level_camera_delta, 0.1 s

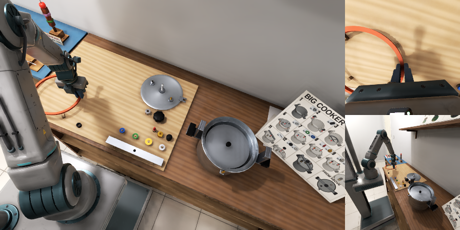R -346 785 484, 0 100 0, 100 0 -10, 9. Base. Camera 1626, 10 88 46, 99 -11 0

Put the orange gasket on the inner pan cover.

R537481481500508500491 B500500500
